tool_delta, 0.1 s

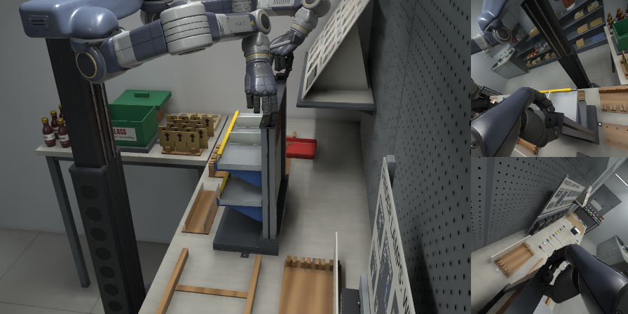R 63 502 1080, 1 100 0, 9 0 -100, 25, tips 14 27 124, 24 67 125, 6 66 125, -10 40 66, -22 39 59. L 121 502 1395, -1 100 -1, 90 1 43, 28, tips 16 -24 124, 24 -67 125, 6 -67 125, -10 -40 66, -22 -39 60. Base. Camera 912, -2 50 87, 100 4 0

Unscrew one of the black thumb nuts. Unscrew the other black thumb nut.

R500500499500499510483t502514496i499495499m500494498r500500498l501501498 L500500499499501510472t502475492i499511497m499511495r500500497l501500497 B500500500
